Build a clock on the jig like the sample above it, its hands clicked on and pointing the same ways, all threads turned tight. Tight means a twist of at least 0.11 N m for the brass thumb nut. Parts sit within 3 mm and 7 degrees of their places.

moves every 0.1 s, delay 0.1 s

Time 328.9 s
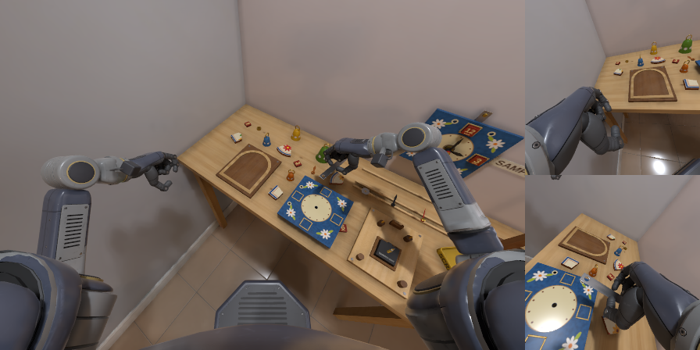C555 R559626347482598495432492573006t518532606i518561608m507545564r490542558l478542552e613602257 L434622334534594500484506401018t517476607i517430607m506456574r490460566l479461559e405617243 E500555

B459483429
B461483432
B465485439
B470487448
B477490460
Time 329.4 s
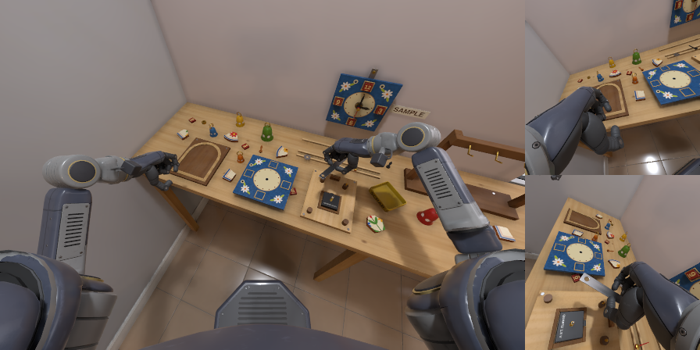C555 R559626347482598495432492573006t518532607i518561608m507545564r490542558l478542552e612603261 L434622334534594500484506401018t517476607i517430607m506456574r490460566l479461559e403617244 E500555

B485493473
B493497488
hold
hold
hold
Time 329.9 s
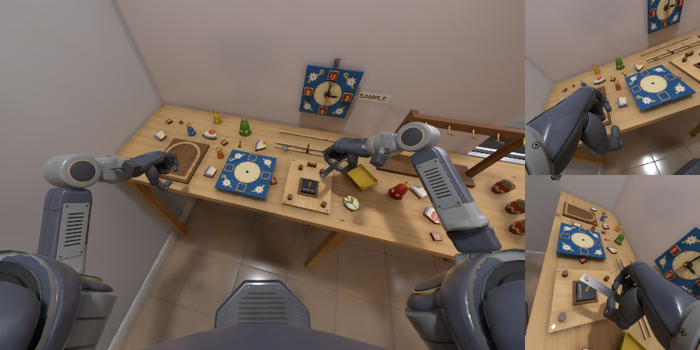C555 R559626348482598495432492573006t518532607i518561608m507545564r490542558l478542552e611602264 L434622334534594500484506401018t517476607i517430607m506456574r490460566l479461559e403617243 E500555

hold
hold
R497503501501496499500
R493507507502492498500
R490510511502488497500
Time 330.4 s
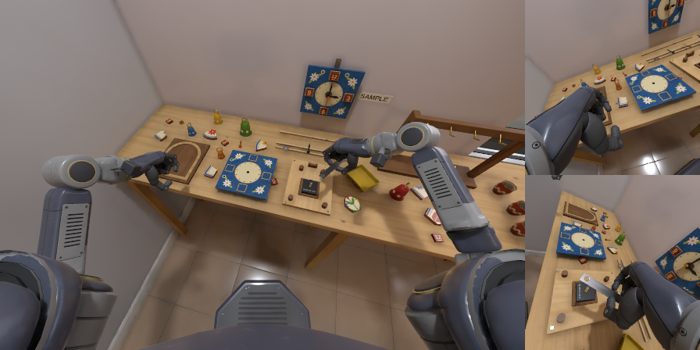C555 R558627348484599495429492570006t518532607i518561608m507545564r490542558l478542552e611602266 L434622334534594500484506401018t517476607i517430607m506456574r490460566l479461559e403617243 E500555

R489511512502486496500
R489512511503485496500
R490512510504484496500
R491511509504484496500
R492510508503484496500
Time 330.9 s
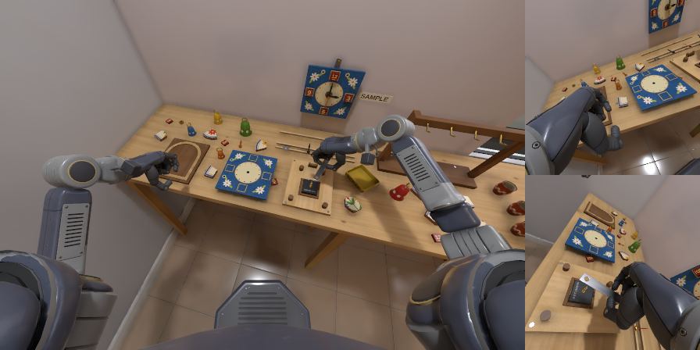C555 R553633354491600496414495550006t518532607i518561608m507545564r490542558l478542552e608600275 L434622334534594500484506401018t517476607i517430607m506456574r490460566l479461559e403617243 E500555

R492513508503486496500
R492517508503489497500e492496516
R495514504502492498500
R499509501501494498500
R500504499501497499500
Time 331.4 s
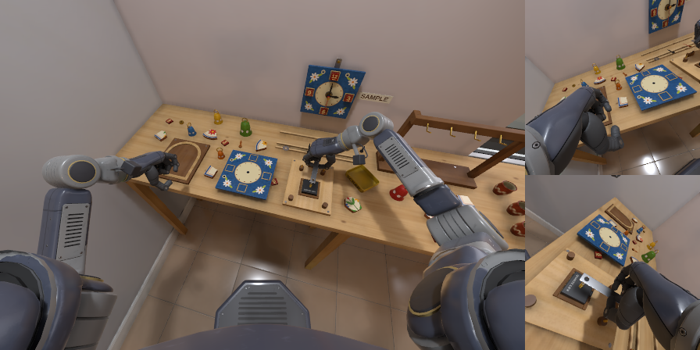C555 R550641359498600500404499527006t518532607i518561608m507545564r490542558l478542552e604598284 L434622334534594500484506401018t517476607i517430607m506456574r490460566l479461559e403617243 E500555

hold
hold
R500499499500500500500t499502499i501495497
hold
hold
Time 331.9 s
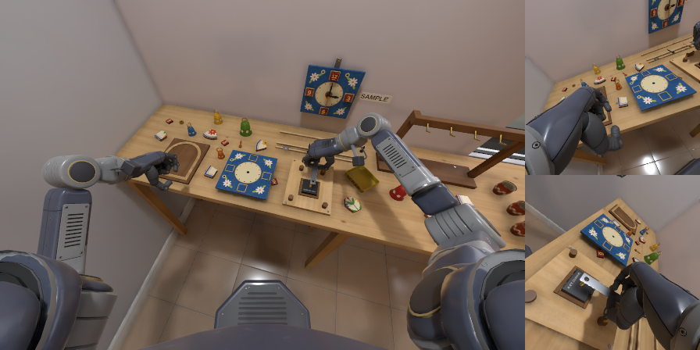C555 R550642359499600500403499525006t518532607i518561608m507545564r490542558l478542552e604598284 L434622334534594500484506401018t517476607i517430607m506456574r490460566l479461559e403617243 E500555

hold
hold
R499500499
R498500500
R498502500
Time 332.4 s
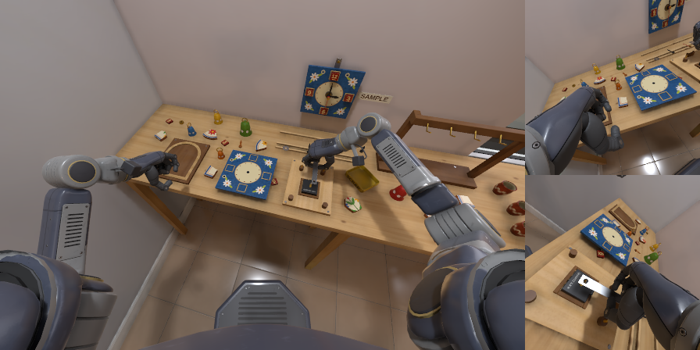C555 R549642359499600500403499525006t517532607i518560607m507545564r490542558l478542552e604598285 L434622334534594500484506401018t517476607i517430607m506456574r490460566l479461559e403617243 E500555

R500505500
R500506499
R500506499
R500506499
R500505498
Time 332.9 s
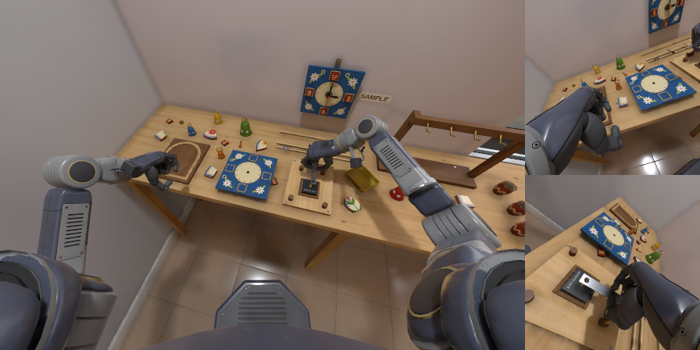C555 R549645359499600500403499525006t517531607i518560607m507545564r490542558l478542552e603599284 L434622334534594500484506401018t517476607i517430607m506456574r490460566l479461559e403617243 E500555

hold
R500500499
hold
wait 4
R500495499
R500492499t501503498i501497499
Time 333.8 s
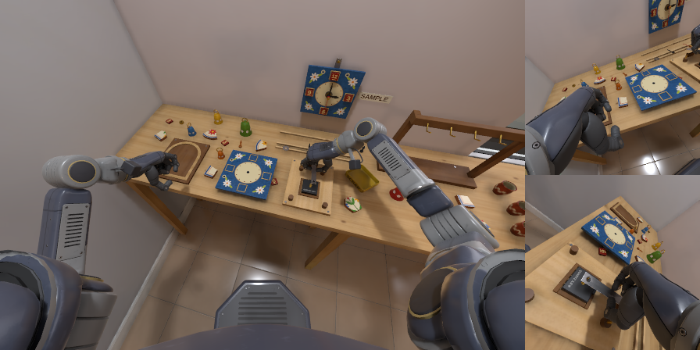C555 R549646359499600500403499525006t517531607i518560607m507545564r490542558l478542552e603600284 L434622334534594500484506401018t517476607i517430607m506456574r490460566l479461559e403617243 E500555

hold
R500498499
Rt500504498i500496498
hold
hold
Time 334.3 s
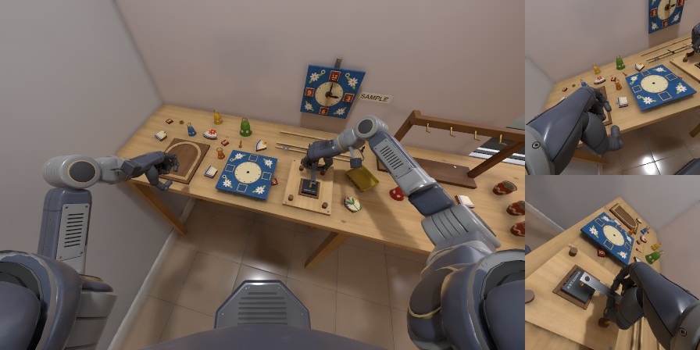C555 R549644359499600500403499525006t517532607i519560608m507545564r490542558l478542552e603599284 L434622334534594500484506401018t517476607i517430607m506456574r490460566l479461559e403617243 E500555

hold
hold
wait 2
R500500499500501500500
R500502499
R500504499500501500500
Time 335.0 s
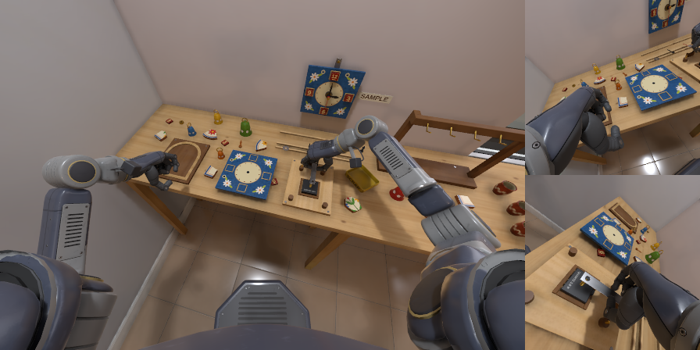C555 R549645359499600500403499526006t517532607i518560608m507545564r490542558l478542552e603599284 L434622334534594500484506401018t517476607i517430607m506456574r490460566l479461559e403617243 E500555

R500505499
R500505499
R500505499
R500504499
R500502499
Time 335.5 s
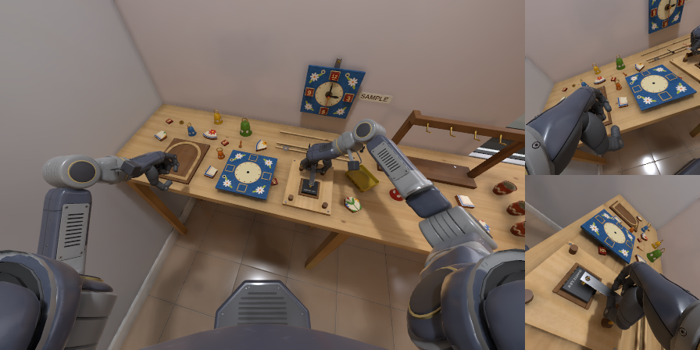C555 R549648359499600500404499526006t517532607i518560608m507545564r490542558l478542552e602601284 L434622334534594500484506401018t517476607i517430607m506456574r490460566l479461559e403617243 E500555

hold
R500500499
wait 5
R500502499
R500504499
R500507499
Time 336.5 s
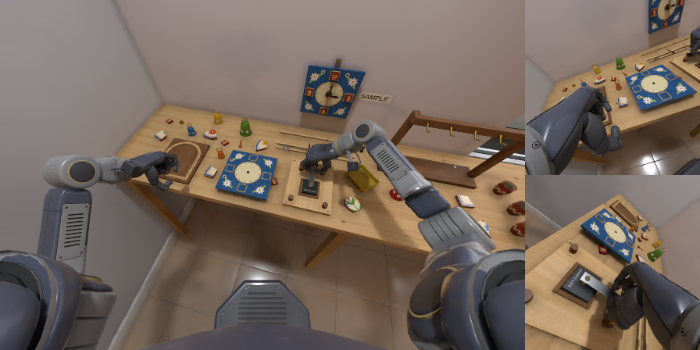C555 R549649359499600500404499527006t517532607i518560608m507545564r490542558l478542552e602601284 L434622334534594500484506401018t517476607i517430607m506456574r490460566l479461559e403617243 E500555

R500508499
R500507499
R500505499
R500503499
hold
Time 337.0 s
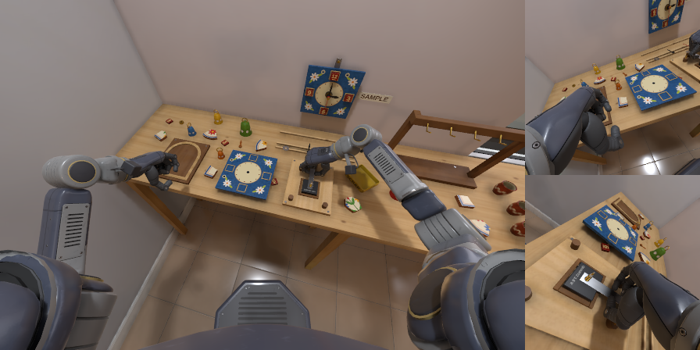C555 R549653359499600500404499526006t517532607i518560608m507545564r490542558l478542552e601603283 L434622334534594500484506401018t517476607i517430607m506456574r490460566l479461559e403617243 E500555

hold
Rt501504498
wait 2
Rt500502499i500498499
Rt499500500i500499500
Rt500498500i500502500
Rt500496501i500503500
Rt500495501i499504500
Rt500496500i499505500m500499503r500500502l500499502
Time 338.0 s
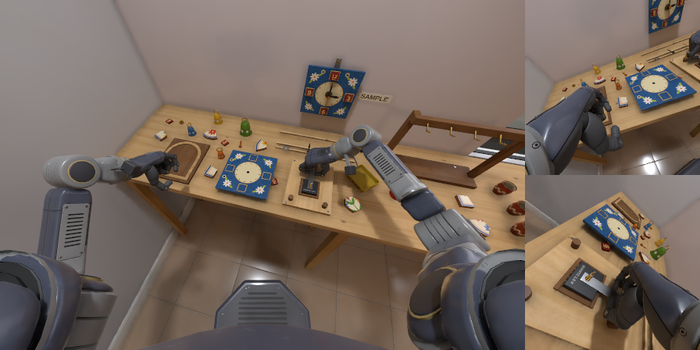C555 R549653359499600500404499526009t517530607i518562607m507545564r490542558l478542552e601603283 L434622334534594500484506401018t517476607i517430607m506456574r490460566l479461559e403617243 E500555

Rm500499506r500499504l500498504
Rm500500506l500500503
Ri500501500m500500506l501499504
Rm500500504r500500502l501499504
Rm500499503r500500502
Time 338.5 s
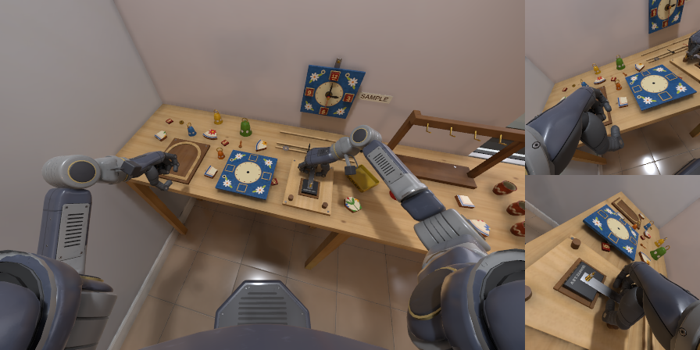C555 R549653359499600500404499526014t517526607i517567607m507544572r490541562l479540557e601603283 L434622334534594500484506401018t517476607i517430607m506456574r490460566l479461559e403617243 E500555

Rr500500502
R501498499r500500502l500500501 L503503501500498501500t498507500i499494500
R501496499r500500502 L509508503499494503500
R500493499e503495502 L516512505498490505500t499505500
R500490499r500499501e504493503 L522516507498486507500t500502500i500498500
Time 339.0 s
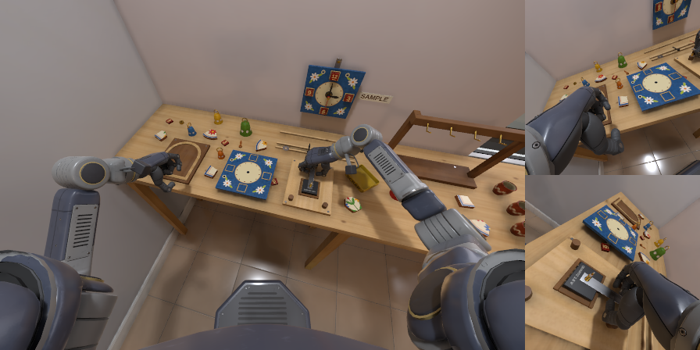C555 R549652359499600500404499526014t517526607i517567607m507543574r490541565l479539559e601603283 L437625335531595501490504401026t516482607i516425607m506456574r490460566l479461559e405618243 E500555

R496490501500502500500m500500501 L525519508497484508500
R487492505500506500500 L525520508497484508500
R478493510500511500500t499492500i499508500 L524520508498484508500
R472491514500514500500t499490501i499510500 L523519509498483508500
R467490516500516500500t499492500i499508500 L521517508497483509500
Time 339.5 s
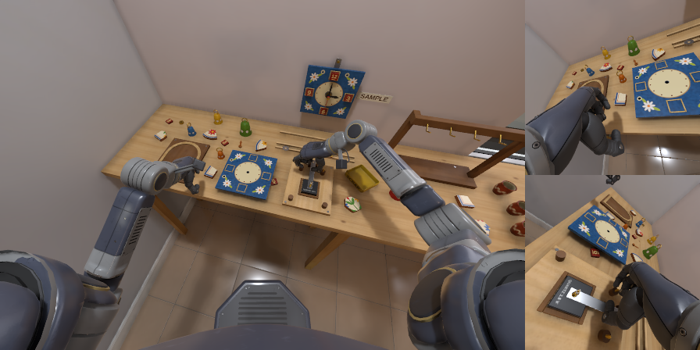C555 R542648363499600500407499538020t517523607i517571608m507543575r490540566l479539559e600601286 L450636340517599503519500402028t516483607i516424608m506456574r490460566l479461559e412623250 E500555

R466490518501518500500 L518515506497483509500
R466490517501519500500e488493518 L516516506498485508500
R468491515500518500500 L517519506499488506500
R472494513500518500500 L514518505499491504500
R476497512500519500500 L507515502499493503500e506498512
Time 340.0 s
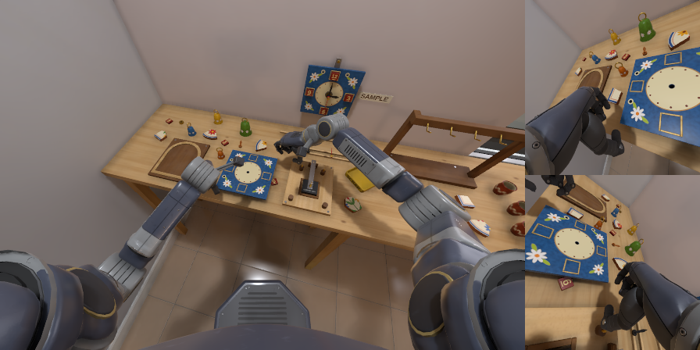C555 R523643373499600500427500569028t516517607i516576608m507543575r490540566l479539559e592597296 L460647344502600501546500411028t516483607i516424608m506456574r490460566l479461559e420623266 E500555

R479503509501517500500 L502510500500495503500
R481511508501515500500
R487516505500512500500 L500501499500500500500
R494516502500509500500 L500500499
R499511500500506500500
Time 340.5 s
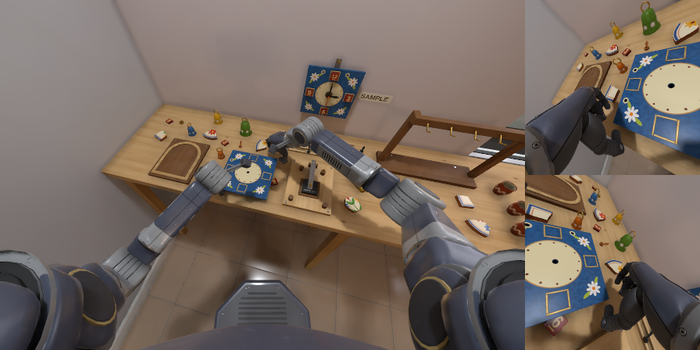C555 R515649377500600500447500585028t516517607i516576608m507543575r490540566l479539559e584600299 L460650345499600500550501414028t516483607i516424608m506456574r490460566l479461559e421623268 E500555

R501504499
hold
hold
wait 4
R500504498 L500504499
R500508498 L500508499
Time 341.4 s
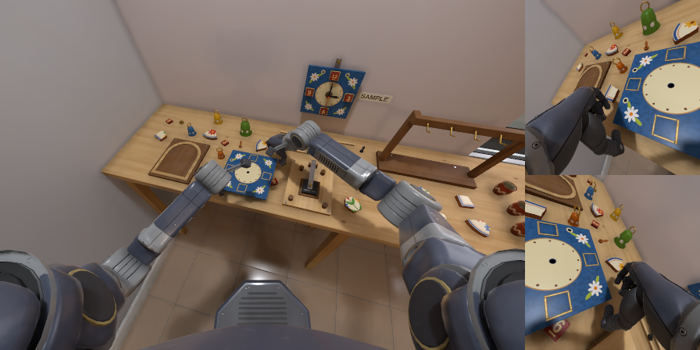C555 R515650377500600500449500586028t516517607i516576608m507543575r490540566l479539559e584600299 L460650345499600500550501413028t516483607i516424608m506456574r490460566l479461559e421623268 E500555

R500510498 L500511499
R500511499e499501500 L500511499500500499500
R500509499 L500509499
R500506499 L500507499
hold
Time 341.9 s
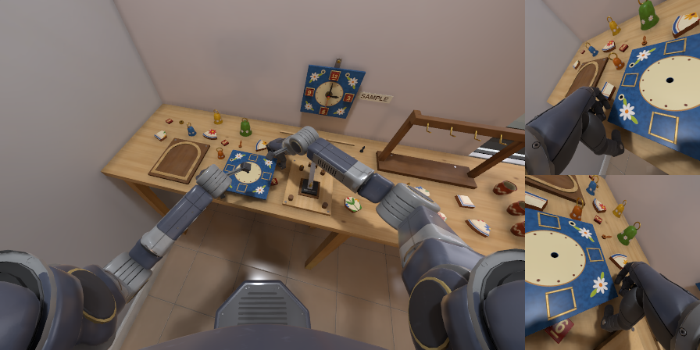C555 R515655377500600500449500586028t516517607i516576608m507543575r490540566l479539559e583602298 L460655345500600500550500413028t516483607i516424608m506456574r490460566l479461559e422625264 E500555

hold
hold
Rt501506500i501495500 Lt501494499i501505500
hold
Ri501495500 Li500505500
Ri500495500 Lt500498500i500505500
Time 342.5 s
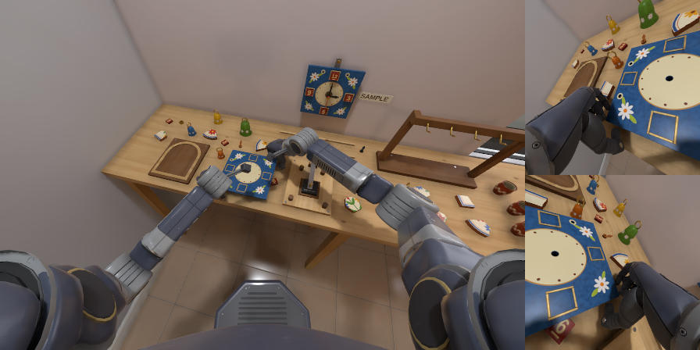C555 R515656377500600500449500586022t516521607i517573608m507543575r490540566l479539559e583602298 L460656345500600500550500413022t517479606i517427608m506456574r490460566l479461559e422625264 E500555

Ri500495500 Li500505500
Rt500499500i500495500 Lt500501500i501505500
Ri500499500 L500500499t500502500i500502499
Rt500501499i500498499m500500499l500500499 Lt500499499i501504498m500500498r500499498l500500499
Rt500503499i500498499m500500497r500500497l500500497 Lt500496499i501505498m500500497r500500497l501500497
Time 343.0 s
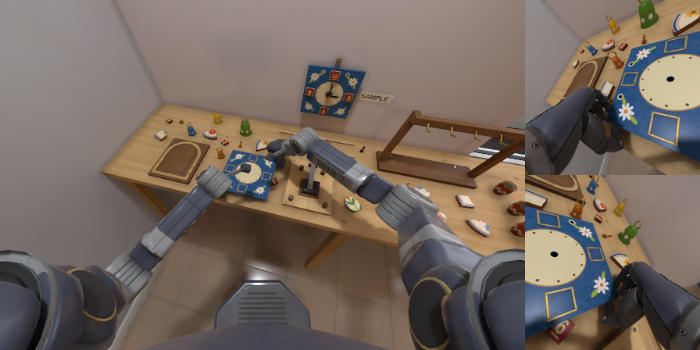C555 R515656377500600500449500586018t517522607i517567608m507543574r490540566l479539559e583602298 L460656345500600500550500414018t517478606i517433607m506456574r490460566l479461559e422625264 E500555

Rl501500497 Lt500497499i500503499m500500497r500500497
Rt501504499i501496499m500500497r500500497 Lt500499500i500501500m500500497r500500497
Ri501495499m500500497r500500497l501501498 Lt501497500i501504500m500500497r500500497l500500497
Rm500500497l500500498 Lm500500497r500500497
Rt501504499i501495498m500500497r500500497l500500498 Li501505499m500500497r500500497
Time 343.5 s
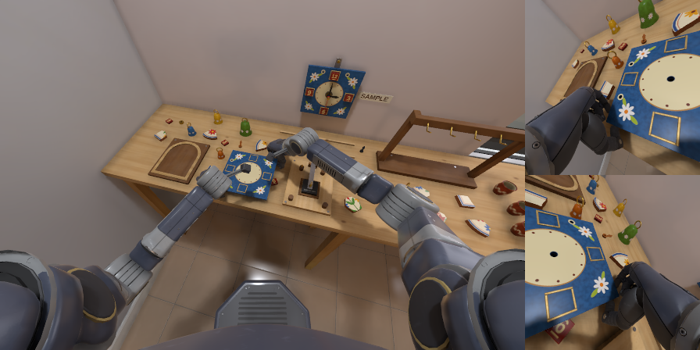C555 R515656377500600500449500586015t517525606i518566608m507543570r491540562l479540556e583602298 L460656345500600500550500414014t517475606i518435607m506456569r490460561l479461555e422625264 E500555

Ri501494498m500500497r500500497l500500498 Lt501497499i501505498m500500497r500499497l501499498
Rt500505498i501493497m500500497l500501498 Lt501496498i501506497m500500497
Rt500505498m500500497r499501498l500501498 Lt501495498i501507497m500500497l500499498
Rt501506498i501492497m500500497l500501498 Li501508497r499499498
Rm500501498r500501499 Lt501495498i501509496m500499498l500499499
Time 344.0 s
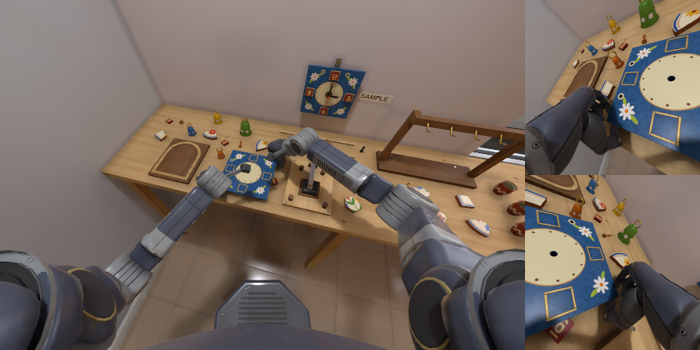C555 R515656377500600500449500586012t516527606i518565607m507544565r490540558l479541552e583602298 L460656345500600500550500414012t517473606i518436607m506456564r490459558l479460552e422625264 E500555

R498496498t502508498i502491497m500501498r500501499l500501499 L502496500l500499499
R497490497i502491497 L503490500t501493498i502510497r500498499
R497481497 L503481500500500500500l500499499
R496473497i501490496r500501499 L503474500e495491518
R500470495501501500500 L505471499500501500500
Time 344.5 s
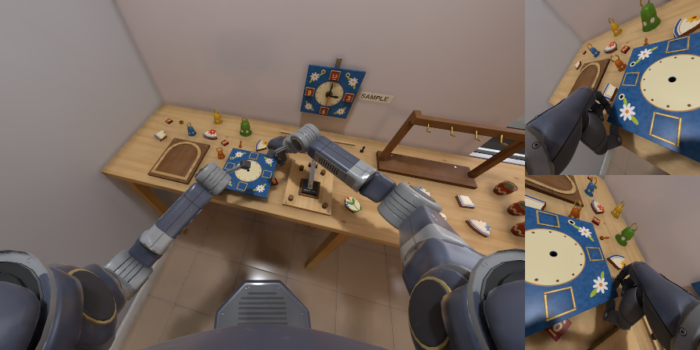C555 R515650377500600500450500586012t516528607i518564608m507544563r490541557l478542551e585600299 L460649345500600500551500414011t516472607i518437608m506455563r490457556l478458551e421623268 E500555

R506472492501502500500 L510473499500503500500
R511479488500506500500 L512480502500507500500
R514488483500510500500 L510488507501512500500
R515495479500513500500e512507486 L510494510501515500500
R517497478500514500500e512508484 L512497510500515500500
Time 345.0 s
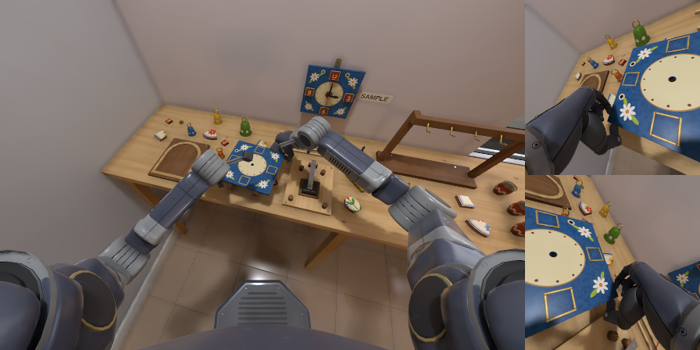C555 R522642372500600500461500592012t516528607i517564608m507544563r490542556l478542551e589600296 L463641347500600500540500408010t516471607i518437609m506455563r490457556l478458551e420620273 E500555

R518497477500515500500e510510482 L516498510500515500500
R519498476500515500500e509511481 L518498510501516500500
R519498476500514501500 L519498510501516499500
R517498476500514501500 L520498509500516499500
R516498477500514500500 L521497509500515500500t503493497i501510495
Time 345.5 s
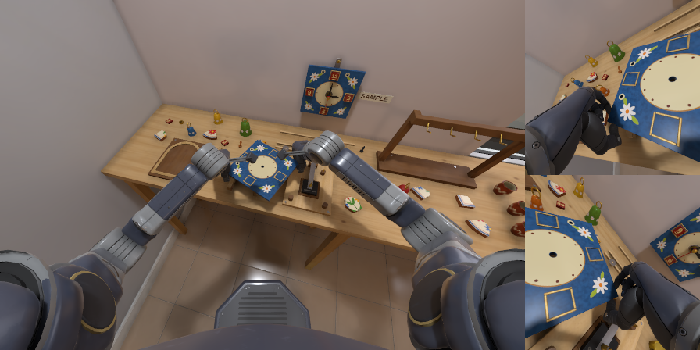C555 R535641360500600501491499600011t516528607i517564608m507544563r490542556l478542551e596607282 L472641353500600500510500401010t516471607i518437609m506455563r490457556l478458551e418617278 E500555

R515498477500514499500t504508496m500501500r499501499 L522498510501515500500e499489517
R515498477500514500500 L523498510501516499500
R514498476500515500500 L524498509500516499500
R513498476499515500500e499508486 L525497508500516499500
R512498477500514500500e499506488 L526497508501516499500
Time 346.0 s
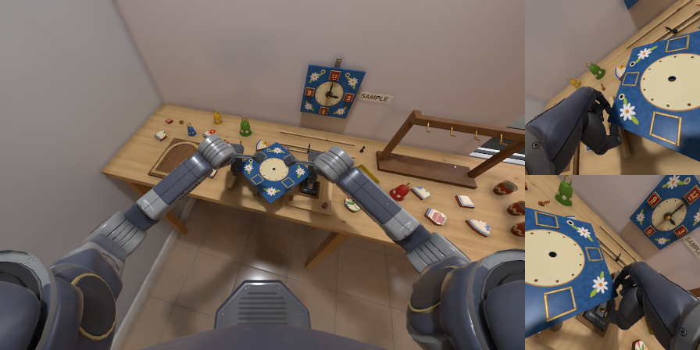C555 R544641349500600500516500599011t516528607i517564608m507545563r490543556l478542551e597613273 L481641359500600499485499401010t516471607i518437608m506455563r490457556l478458551e418612285 E500555

R511498478500514500500 L527498508501515499500
R510499478500514500500 L529498508500515499500
R510498479500515500500 L530498507500516500500
R509498479500515500500 L530497506501516499500
R508498479500514500500 L531497505501516499500
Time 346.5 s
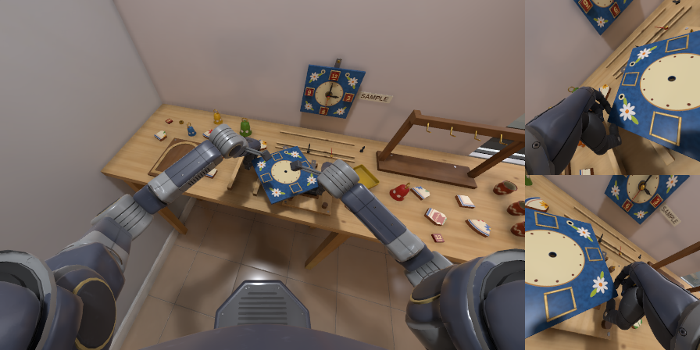C555 R553641337500600500545500589011t516529607i517564608m507545563r489543556l478542551e595618262 L495641365500600500456499410010t516471607i518437609m506455563r490457556l478458551e422606295 E500555

R507499479500514499500 L532498505500516499500
R507499481500515499500e494504496 L533498505500515499500e516485519
R506498482500515500500 L533498504501515499500
R505498482500514500500 L533497502501516499500
R505499482500514500500 L534497501500516499500
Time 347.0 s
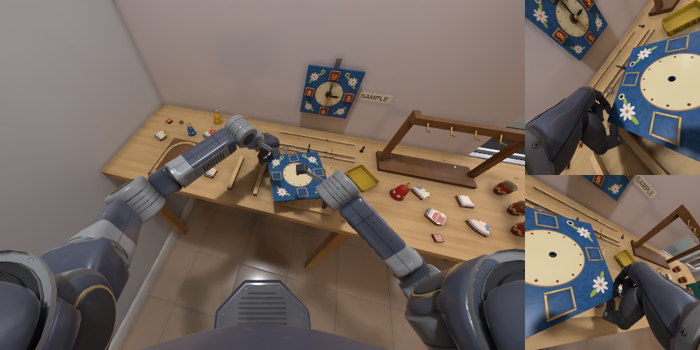C555 R557641327500600500566500575011t516529607i517564608m507545563r489543556l478542551e592621258 L509642369500600500435500424010t516471607i518437609m506455563r490457556l478458551e428601302 E500555

R503499483500515500500 L534497501500516500500
R501499485500515500500e482509498 L533498501500516500500
R498498488500513500500e464517490 L529498501501514499500
R497499490500512500500e450521484 L525498499501513499500
R499502491500509500500e459515483 L521499496500510499500
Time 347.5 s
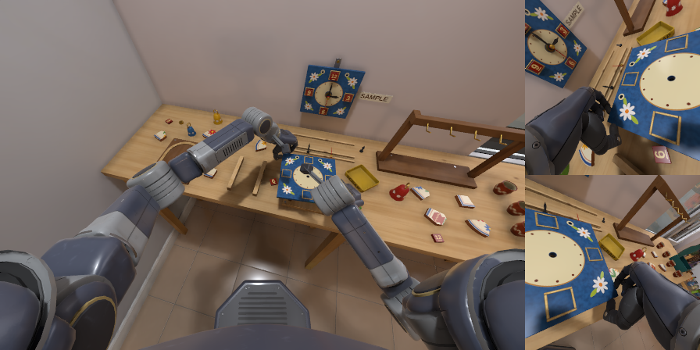C555 R559641319500600500585500553011t516529607i517564609m507545563r489543556l478542551e576629250 L524642373499600500416499446010t516471607i518437609m506455563r490457556l478458551e443594310 E500555

R504505494e479507484 L517502493
R506505497e492502489 L513504492
Re497500496
Lt504494497i502509495
hold
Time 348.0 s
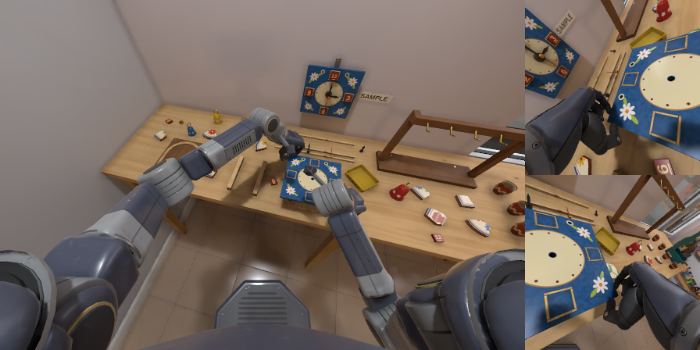C555 R561643317500600500587500550011t516529607i517564609m507545563r489543556l478542551e571631244 L529643373499600500414499449010t516471607i518437609m506455563r490457556l478458551e446593310 E500555

hold
L504498494
hold
Rt504507498i502491495
hold
hold
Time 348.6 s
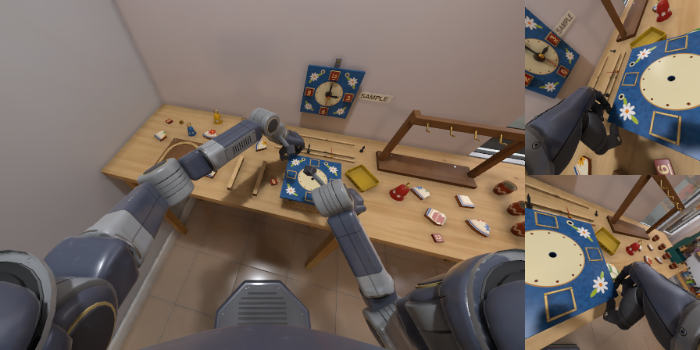C555 R561643317500600500587500550012t516528607i517564608m507545563r489543556l478542551e571630244 L529643373500600500414499449010t516471607i518437609m506455563r490457556l478458551e447593310 E500555

R497500500 L503498494
R496503499501500499500 L503500494501501499500
R496504499502500498500 L503501494502501498500
R496504499502500499500 L503502494
R497505499 L503503494
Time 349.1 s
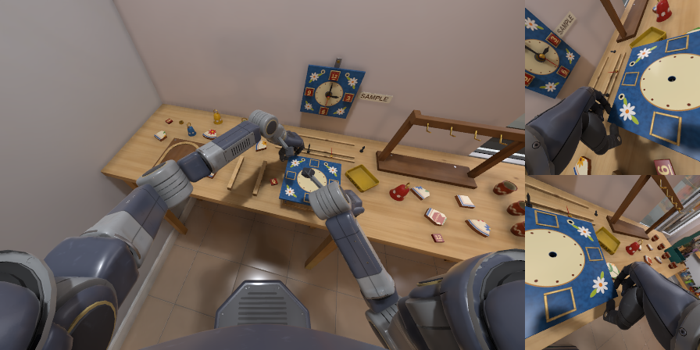C555 R561645317502600501587498549012t516528607i518564608m507545563r489543556l478542551e573630244 L529644373501600502414502450010t516471607i518437608m506455563r490457556l478458551e446595310 E500555

R498505500 L503504494
R498505500 L504504494
R498504500 L504504494
R498504500 L503504494
R498505501 L503504494
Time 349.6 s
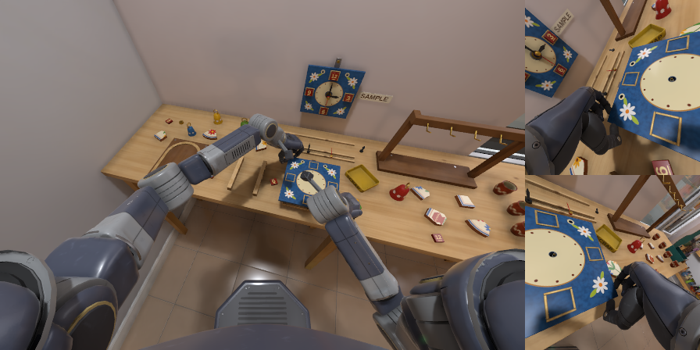C555 R561648317502600501587498549012t516528607i518564608m507545563r489543556l478542551e577629243 L529648372501600502414502450010t516471607i518437608m506455563r490457556l478458551e446596309 E500555

R498505501 L503504495
R497505501 L503505495500501500500
R497506501 L503507495
R498508501 L503510494
R500500500500500500500 L500500500500500500500
